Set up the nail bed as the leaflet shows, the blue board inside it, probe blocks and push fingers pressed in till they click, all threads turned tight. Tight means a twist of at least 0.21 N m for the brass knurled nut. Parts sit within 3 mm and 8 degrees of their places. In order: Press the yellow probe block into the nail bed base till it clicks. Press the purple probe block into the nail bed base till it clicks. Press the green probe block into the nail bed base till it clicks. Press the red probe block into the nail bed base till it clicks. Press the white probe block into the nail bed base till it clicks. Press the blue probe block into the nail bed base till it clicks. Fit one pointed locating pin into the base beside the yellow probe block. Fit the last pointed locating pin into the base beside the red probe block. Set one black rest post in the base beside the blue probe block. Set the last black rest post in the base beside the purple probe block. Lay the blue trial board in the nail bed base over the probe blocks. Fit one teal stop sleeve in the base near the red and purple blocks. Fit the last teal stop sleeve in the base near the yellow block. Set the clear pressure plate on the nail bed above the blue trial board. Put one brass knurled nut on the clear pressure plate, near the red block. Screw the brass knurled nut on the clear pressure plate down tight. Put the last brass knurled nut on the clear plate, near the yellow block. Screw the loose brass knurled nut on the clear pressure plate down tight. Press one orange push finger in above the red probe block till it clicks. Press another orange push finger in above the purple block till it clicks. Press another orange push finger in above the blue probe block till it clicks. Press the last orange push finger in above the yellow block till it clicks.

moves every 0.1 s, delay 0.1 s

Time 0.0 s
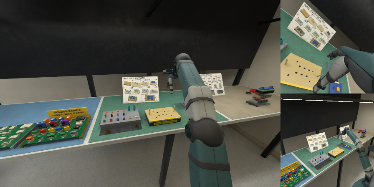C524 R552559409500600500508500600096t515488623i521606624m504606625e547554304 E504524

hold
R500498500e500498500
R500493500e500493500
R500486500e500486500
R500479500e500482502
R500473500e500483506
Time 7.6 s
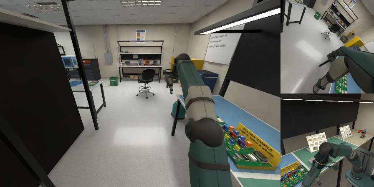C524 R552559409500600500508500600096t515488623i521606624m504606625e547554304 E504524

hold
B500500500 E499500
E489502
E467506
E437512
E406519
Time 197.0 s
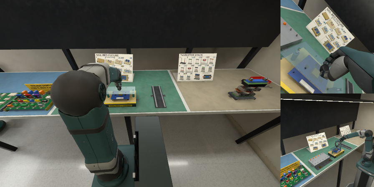C543 R454619400501600505492495600023t515527624i521564626m504565626e465531289 E408543

R500502500
R500503500
R501503500
hold
hold
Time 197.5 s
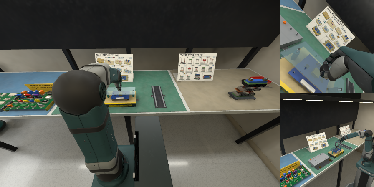C543 R454621401501600505492495600023t515527624i521564626m504565626e465532290 E408543

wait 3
R500503500
R500507499
R499509499
R499508500
R500505500
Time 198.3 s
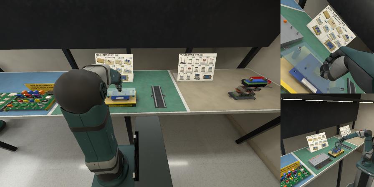C543 R454623400501600506492494600022t514527624i521563626m504565626e465532291 E408543

R500505500499500500500
hold
hold
hold
R499503500
R499501500
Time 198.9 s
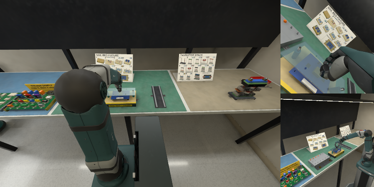C543 R454623401501600505492495600022t514527624i521563626m504565625e465532291 E408543

hold
R500498501
R500498500
R499499500
R499499499
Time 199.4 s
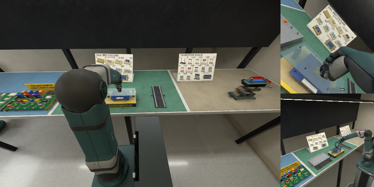C543 R454624401501600505492495600023t514527624i521563626m504565626e465532291 E408543

R499499498
R500499498
hold
R501500499
R502500500
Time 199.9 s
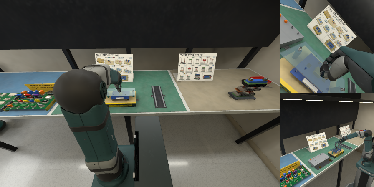C543 R454624400500600505492495600023t514527624i521564626m504565626e465532291 E408543

hold
R501499501
R500499501
R499499501
R499500500
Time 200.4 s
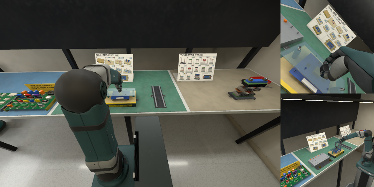C543 R454624400501600505492495600023t514527624i521564626m504565626e465532291 E408543

R499501499
R500503499
R500503500
Rt503513497i499488496m501497498
hold
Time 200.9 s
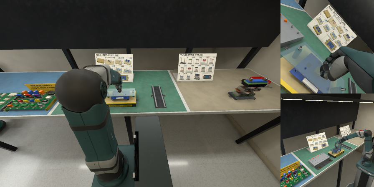C543 R454625400501600505492495600023t514527624i521564626m504565626e465532292 E408543

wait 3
R500501500t501507499i500494499m500499500
Rt500499500i500499500m500499500
Rt500498500i500502500m500502500
Rt500496500i500504500m500504500
Rt500491500i500514499m500511500
Rt500493500m500509500
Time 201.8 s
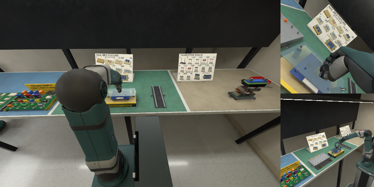C543 R454625400501600505492495600028t515524625i521566626m504567625e465532292 E408543

Rt501497500i500507499
Ri499500500m500501500
R500495500i500498500
R500487500499500500500i500499500
R500482500497501500500
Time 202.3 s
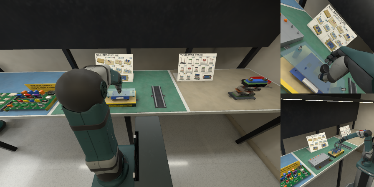C543 R454624400501600505492495600042t515518625i521576626m504575625e465532291 E408543

R500484500496501501500
R500489501497501501500
R500495501498500500500
R500499500499500500500
hold
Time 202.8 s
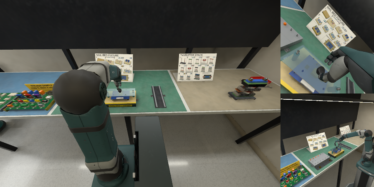C543 R454618400500600500493500600042t515518625i521575626m504575625e465532290 E408543

hold
Ri500501500
Rt500493501i499509501m500491497
Rt500482501i497520501m500478480
Rt500474499i495522499m501471461
Rt500477497i495519497m502480457
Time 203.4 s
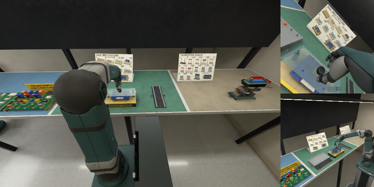C543 R454618400500600500493500600053t515506626i519591627m504557612e465532290 E408543

Ri497511497m501492475
Rm501498491
Rm500500495
Ri500501500
hold
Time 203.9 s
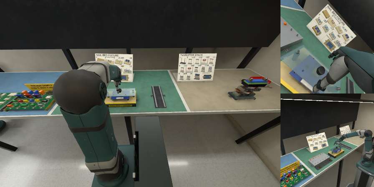C543 R454618400500600500493500600071t515488623i515605624m506543576e465532290 E408543

hold
hold
R493500498500497499500t500517502i500489502
R484500495501493498500
R474500492501489497500t500515501i500487501
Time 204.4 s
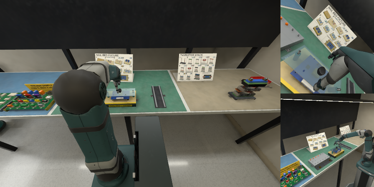C543 R452618400501600500490500600060t515496624i515599625m506544574e465532290 E408543

R467500489501487496500t500510500i500489500
R462500488501485496500t500511500i500490500
R459501487502484495500t500512500i500490500
R458503487502483495500t500511500i500489500
R458504487502483495500i500489500
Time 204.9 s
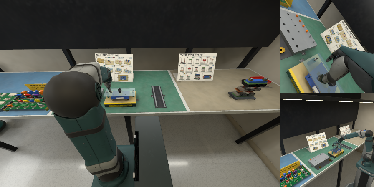C543 R435618395508600504466499594032t515515625i515582626m506544574e463531288 E408543

R457506487502483496500t500501499i500497499
R457508486503483496500t500501500i500497500
R457511485503483496500t500501499i500495499
R458514486503484496500t500506499i500490499m500500498
R458520486503484496500t500502500i500498500m501500500
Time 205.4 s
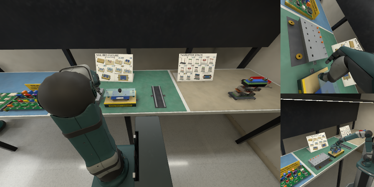C543 R415622388515598513439499579022t515521624i516572625m506544574e460531288 E408543

R459526486503484496500t500499501i500503501m500500501
R464533488502487497500
R472537490502490498500t500499500
R482536493502493499500
R490531495
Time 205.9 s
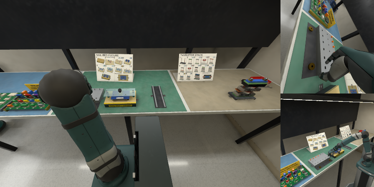C543 R398638383517596520422500563022t515521625i516573626m506543574e453534295 E408543

R495523498
R498516499
R499509499500500500500
hold
hold
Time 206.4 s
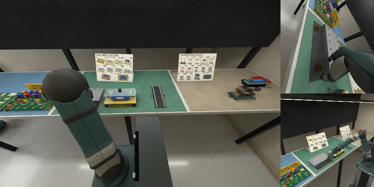C543 R397647383517596521421500561022t515521624i516573626m506543574e448537301 E408543

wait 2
R499508501
R499515501
R499518501
R499513501
R500508500
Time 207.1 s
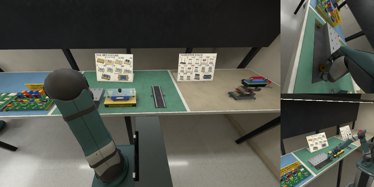C543 R396652383516596521421500561022t515521624i516573626m506543574e447538304 E408543

hold
hold
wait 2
Rt500505500i499494499
hold
Rt500505500i500494500
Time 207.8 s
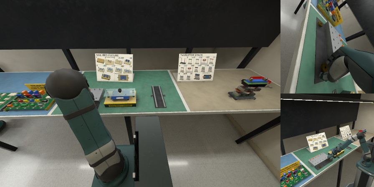C543 R396654383516596521421500561020t515522624i515571626m506543574e446539305 E408543

Rt500504500i500496500
Rt500502500i500498500
Rt500507498i501493498m500500498
Rt501512497i502488497m500500497
Rt501513496i502487496m500500497
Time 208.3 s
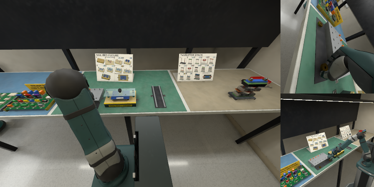C543 R396654383516596521421500561014t515526624i515567625m506543573e446539305 E408543

R500493500t501514496i502486496m500500497
R500482500i502486496m500500497
R502468500t501511498i501488497m500500497
R507455501500501500500t500506499i500493498m500500497
R515449503500503500500i500494499m500500497
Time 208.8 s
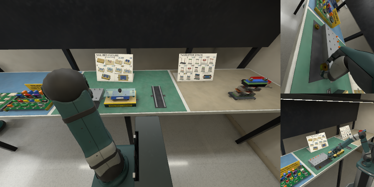C543 R397645383517596521421500562013t515527624i515566625m506544568e448537301 E408543

R525449506500505500500t501508498i501493498m500500497
R535455508500508500500t501510498i501491498m500500497
R544463510499510500500t501511497i502489497m500501498
R551472512499511500500t501512497i502488497m500501498
R555479513500512499500t501514496i502486496
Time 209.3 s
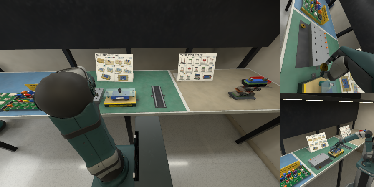C543 R412622386519596519430500571013t515527624i515566625m506544564e459532288 E408543

R558485514500513499500t501515496i502485495
R560490514500514500500i502485496
R561494514500514500500
R562498514500514499500
R562500514500514499500
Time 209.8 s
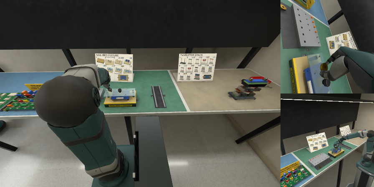C543 R441616392522596514448500585013t515528624i515566625m506545563e464530282 E408543

R563501514500514499500
R562502514500514499500
R562503513500514499500
R557505512500512499500
R549507510500510499500
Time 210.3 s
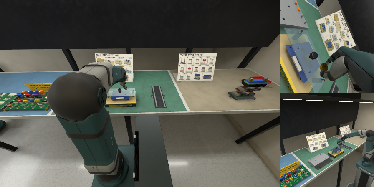C543 R470616399525596508470500595013t515528624i515566625m506545563e466531286 E408543

R535511507500507499500
R520514503
R508513501
Rt501510498i502490497
Rt500506499i501494499
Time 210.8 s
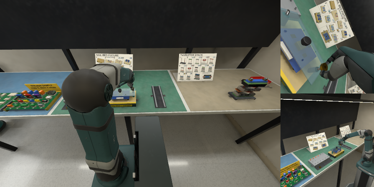C543 R482622401526596506478500597013t515528624i515566625m506545563e468532291 E408543

hold
hold
Ri501493498
hold
hold
